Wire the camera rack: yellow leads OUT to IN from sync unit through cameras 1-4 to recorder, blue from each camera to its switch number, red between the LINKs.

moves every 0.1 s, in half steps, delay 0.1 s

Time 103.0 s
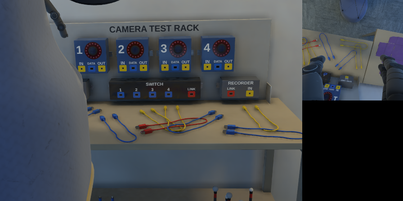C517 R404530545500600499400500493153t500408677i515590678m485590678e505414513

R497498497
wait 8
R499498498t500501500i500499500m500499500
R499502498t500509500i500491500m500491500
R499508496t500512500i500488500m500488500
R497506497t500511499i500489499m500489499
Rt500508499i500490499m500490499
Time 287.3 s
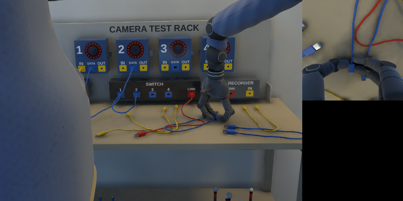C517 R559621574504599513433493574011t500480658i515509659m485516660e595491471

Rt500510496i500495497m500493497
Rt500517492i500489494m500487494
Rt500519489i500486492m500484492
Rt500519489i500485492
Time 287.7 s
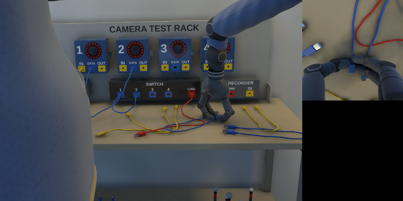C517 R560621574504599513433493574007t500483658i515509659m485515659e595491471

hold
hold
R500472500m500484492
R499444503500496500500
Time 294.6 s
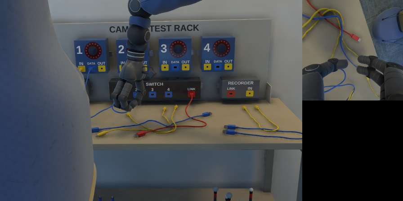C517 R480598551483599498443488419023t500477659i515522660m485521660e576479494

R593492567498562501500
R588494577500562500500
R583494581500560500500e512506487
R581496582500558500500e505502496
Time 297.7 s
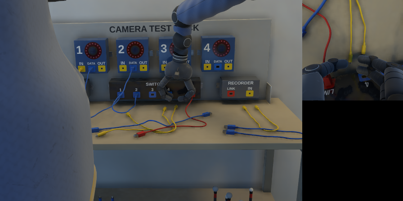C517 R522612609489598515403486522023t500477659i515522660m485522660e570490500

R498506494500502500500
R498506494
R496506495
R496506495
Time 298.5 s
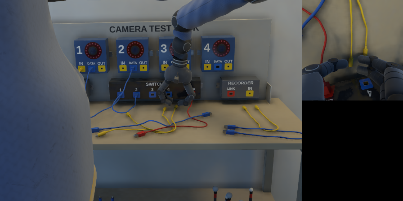C517 R522616608489598515404486523023t500477659i515522660m485522660e570492499

R499506496
R499506496
R497506499t500499499
R497506499
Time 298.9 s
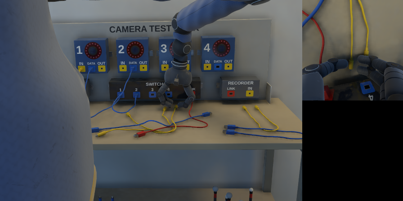C517 R522618607489598515404486523023t500477659i515522660m485522660e570494499

R499506498
R499508496
R499508496
R499506498
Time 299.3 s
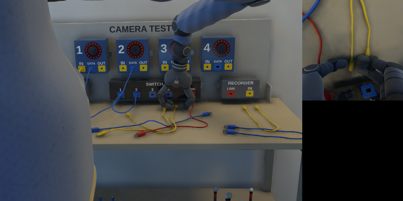C517 R522620607489598515404486523024t500476658i515522660m485522660e569495500

R499496498t500500501
Ri500501501
hold
Rt500501500
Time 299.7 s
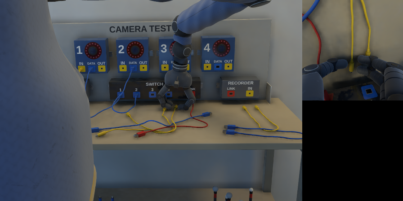C517 R522620607489598515404486523024t500476659i515522660m485522660e569495500

Rt500501500
hold
hold
Rt500505500i500495500m500495500
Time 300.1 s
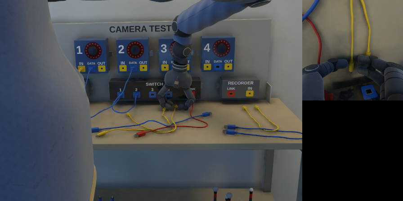C517 R522620607489598515404486523023t500476659i515522660m485522660e569495500

hold
Rt500505500i500495500m500495500
Rt500504500i500495500m500495500
Ri500495500m500495500
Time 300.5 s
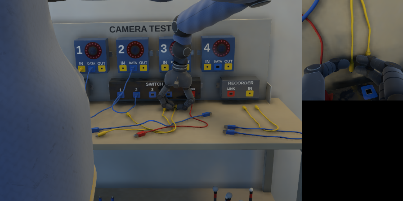C517 R522620607489598515404486523014t500481659i515517660m485517660e569495500

Rt500503500i500495500m500495500
Rt500504500i500495500m500495500
Rt500504500i500495500m500499500
Rt500499499i500495500m500500499
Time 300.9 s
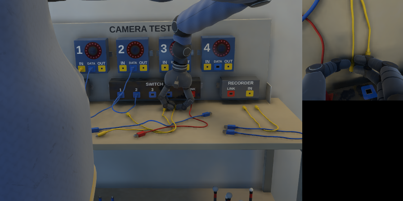C517 R522620607489598515404486523006t500484659i515512660m485512660e569495500

Rt500500499i500499500m500499499
Rt500508495i500495496m500492496
Rt500514492i500491494m500488494
hold
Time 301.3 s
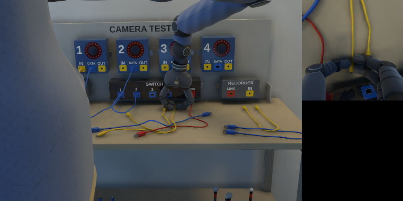C517 R522620607489598515404486523004t500484659i515509660m485512660e569495500

hold
R498472494t500514492i500490494
R499444487500502500500t500514491m500487493
R506414476500514500500t500515491i500489494m500486493
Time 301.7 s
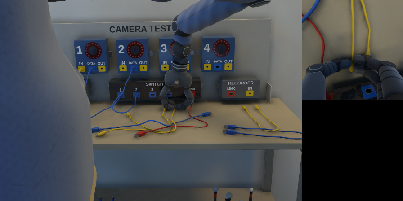C517 R522619607489598515404486523004t500485659i515509660m485513661e570494499

R517402461500526500500t500515490i500488493
R543418440499538498500t500516490m500485492e553468449
R567444424499544496500i500487492e561478435
R579460416497550497500t500517489m500484491e561490431
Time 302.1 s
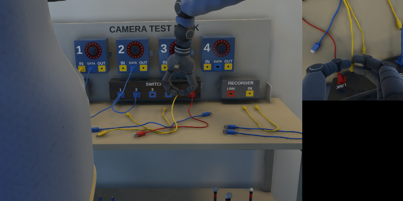C517 R527601600493598517409487539003t500485659i515509660m485513661e580487490

R578466414497554499500i500486492e558494430
R575468413496556500500t500518488i500486491m500483491e553490432
R574474409495558498500
R568480405495558498500
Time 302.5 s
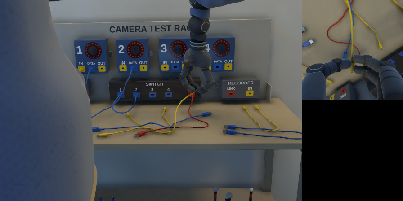C517 R544594582501599517431488571003t500486659i515509661m485513661e593484474

R563490398495558498500t500520487i500485490m500482489
R558502391495560498500
R554510391495560498500e535502435
R548518393496556500500
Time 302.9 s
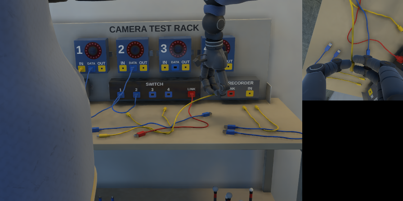C517 R559592560508599512467491594003t500486659i515509661m485513661e603485458

R547526394494554500500
R546542398494550500500
R545556407496546500500
R538572427496538500500
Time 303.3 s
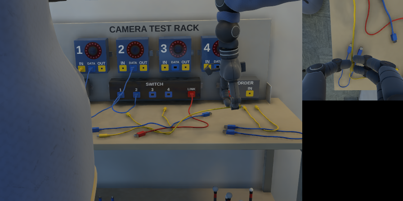C517 R569598538512599505507494600003t500486660i515509661m485513661e610486443

R525580447496530501500
R507570474498518501500
R495548493e496506512
R492524501e496500512
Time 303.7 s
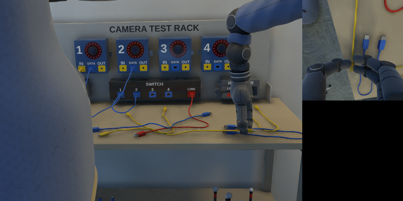C517 R575615527512599500529497596003t500486660i515509661m485513661e611490438

Re499504503
hold
hold
hold
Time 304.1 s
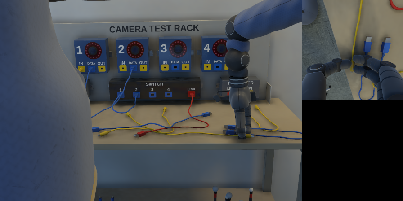C517 R575618527512599500529496596003t500486660i515509661m485513661e611490439

R497500499
R497502499
R499504498
R499504496
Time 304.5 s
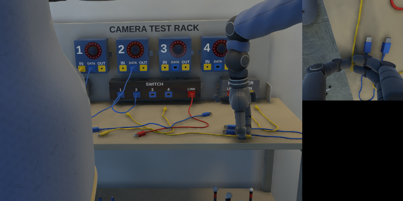C517 R575619527512599500529496596003t500486660i515509661m485513661e611490439

R499506496
R497504499
R497496499
hold
